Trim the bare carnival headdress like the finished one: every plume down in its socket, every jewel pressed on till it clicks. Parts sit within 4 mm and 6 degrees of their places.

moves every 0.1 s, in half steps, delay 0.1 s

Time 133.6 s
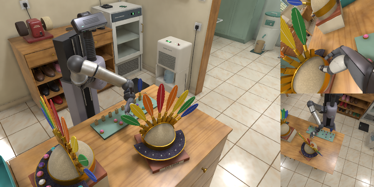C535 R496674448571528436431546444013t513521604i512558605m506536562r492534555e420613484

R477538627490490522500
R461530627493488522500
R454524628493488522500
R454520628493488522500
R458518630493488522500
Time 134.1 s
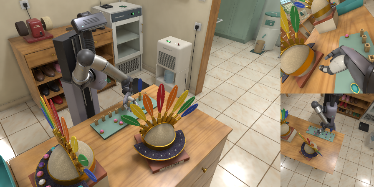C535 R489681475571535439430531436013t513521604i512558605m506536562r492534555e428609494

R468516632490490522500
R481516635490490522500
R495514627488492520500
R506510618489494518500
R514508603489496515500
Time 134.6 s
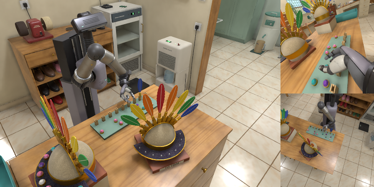C535 R485685502570541441431515429013t513521604i512558605m506536562r492534555e440609511

R521506593490496513500
R526504586489496512500
R529504580489496512500
R527502572491498511500
R523502561492498509500
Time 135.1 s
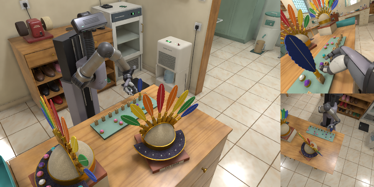C535 R490686520567542439432503427013t513521604i512558605m506536562r492534555e450614525

R515500540
R507500520
hold
hold
hold
hold
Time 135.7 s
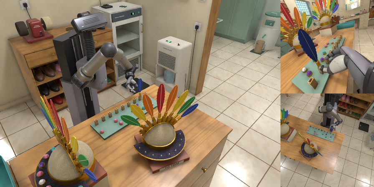C535 R491686525567543439432500426013t513521604i512558605m506536562r492534555e452616529

hold
R500500497
hold
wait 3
R511504491
R520510483501502502500
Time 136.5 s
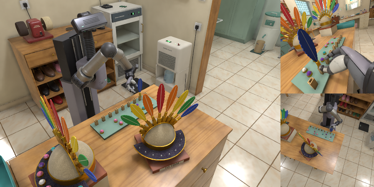C535 R492686524567543439432500426013t513521604i512558605m506536562r492534555e452616529

R526514475
R525514476
R517510483
hold
hold
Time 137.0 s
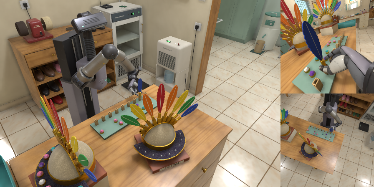C535 R496689520566543438432500427013t513521604i512558605m506536562r492534555e454618527

Rt500504500i500495500
Rt500505500i501494500
Ri501494500
Rt500504500i501494500
Rt500504500i500494500
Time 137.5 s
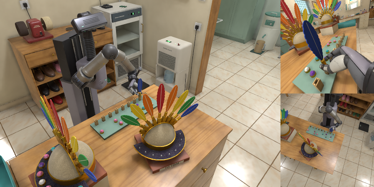C535 R496689520566543438432500427005t513526605i513552606m506536562r492534555e454618527

Rt500504500i500494500
Rt500503499i500496499
Rt501507497i502492496m500500498r500500499
Rt501512496i502489495m500500497r500500497
hold
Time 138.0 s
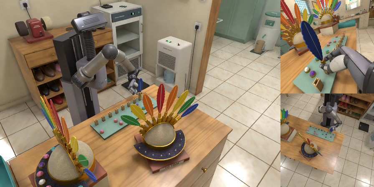C535 R496689520566543438432500427003t513527604i514549605m506536561r492534554e454618527

R500496500m500500497
R500476500r500500498
R500454497m500500497r500500498
R500438484503502497500
R499436464506504492500m500500497r500500498
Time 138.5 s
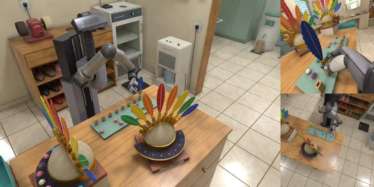C535 R496683520566544439432500427003t513527604i513549605m506537557r492534551e450615525

R498452426510508484500
R496470393512512477500
R495492370515514471500m500501498r500501498
R493504362515514469500
R492510360515516469500e455504404
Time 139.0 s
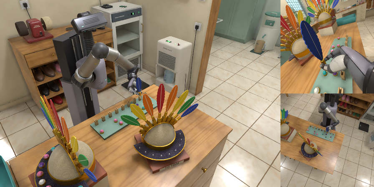C535 R496677498568538437428518433003t513527604i513549605m506537553r492534548e440609509

R493512362514516470500
R493506362513520468500r500501499
R491498363510522468500
R484488364510524468500
R480482365510522468500
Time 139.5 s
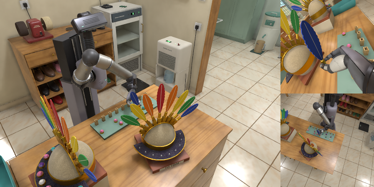C535 R494678468566529431426541447003t513527604i513549605m506538553r492536547e430612492

R474476367513518468500
R472468369515514469500
R472466371518508469500
R477464378520504468500
R483468391518502469500
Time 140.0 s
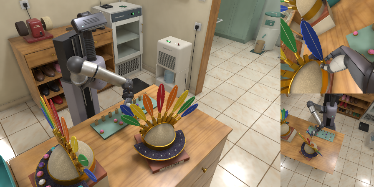C535 R489672440565522427434563460003t513527604i513549605m506538553r492536547e412616478

R489472404516500473500
R494474413516498476500
R497476419515498477500
R496478427513498478500
R498480439510498481500
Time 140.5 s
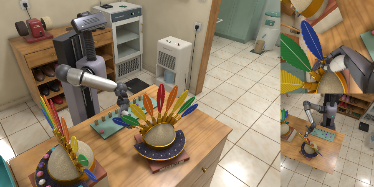C535 R488666421569519430447579469003t513527604i513549605m506538553r492536547e401623471

R498486460507498486500
hold
hold
R501498502500500500500
hold
hold
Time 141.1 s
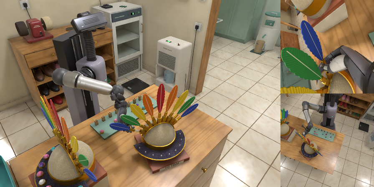C535 R487665416571517431452583471003t513527604i513549605m506538553r492536547e399625470

R504504505499500496500
R509508508498498494500
R512512508498498494500
R515510508
R519512510
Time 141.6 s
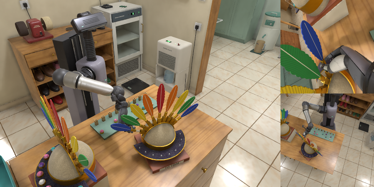C535 R489667416572514432455584470003t513527604i513549605m506538553r492536547e400626469

R520514512
R523516512
R523514512
R518510509
hold
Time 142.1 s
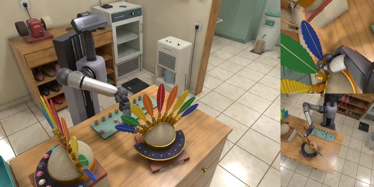C535 R494670418572514432455584469003t513527604i513549605m506538553r492536547e405625470

hold
hold
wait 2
R501498504
hold
hold
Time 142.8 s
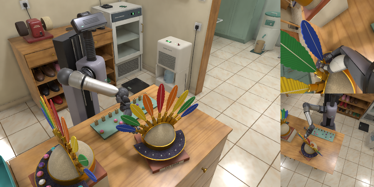C535 R494670419572514432455584469003t513527604i513549605m506538553r492536547e405625470

hold
Rt501509497i501493498
Rt500503499i500498499
Rt500499500i500501500
Rt500497500i500502500
Rt500496500i500503500
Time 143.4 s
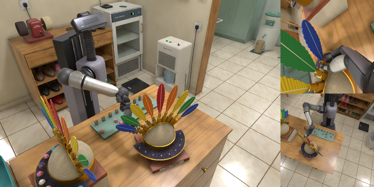C535 R494670419572514432455584469005t513526604i513551605m506538553r492536547e405625470

hold
Rt500499500
hold
R497498505i500501500m500500502r500499502
R483496520r500499504
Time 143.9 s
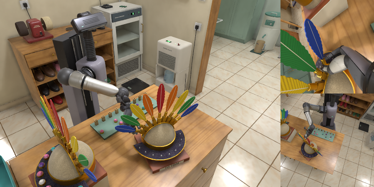C535 R494670419572514432455584469009t513524604i513553605m506538553r492535547e405625470

R466496534500500503500i500501500m500499506r500499504
R458504541496498511500m500499503r500499505
R463518537491494523500m500498504r500499505
R480536522487490534500i500501500m500499503
R496544508486488539500
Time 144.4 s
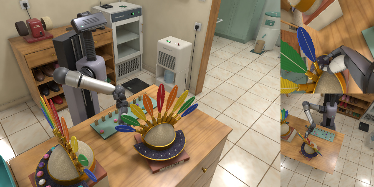C535 R487672425572519433447577465009t513524604i513555605m506535559r492533554e401624471

R506548498485486541500
R508546494485484541500m499501501
R506540495485480541500
R502534499488478542500m500501501
R497526503490476540500m500501501
